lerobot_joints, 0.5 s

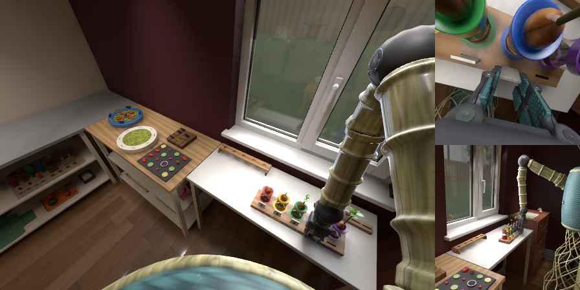R joints 118 3 -8 127 7 13 6, 516 -332 869, 6 -14 -99, -33 -94 11, 35. Torso joints 813. Base. Camera 132 19 1668, 73 17 -67, 23 -97 0
{"j1.pos": 118.5, "j2.pos": 3.1, "j3.pos": -8.4, "j4.pos": 127.1, "j5.pos": 7.0, "j6.pos": 12.8, "j7.pos": 5.7, "grip.pos": 31, "t1.pos": 812.6, "forward.pos": 0.0, "left.pos": 0.0, "turn_left.pos": 0.0}

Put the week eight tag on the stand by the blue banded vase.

{"j1.pos": 118.8, "j2.pos": 11.5, "j3.pos": -6.9, "j4.pos": 125.7, "j5.pos": 2.8, "j6.pos": 10.8, "j7.pos": 3.4, "grip.pos": 23, "t1.pos": 812.5, "forward.pos": 0.0, "left.pos": 0.0, "turn_left.pos": 0.0}
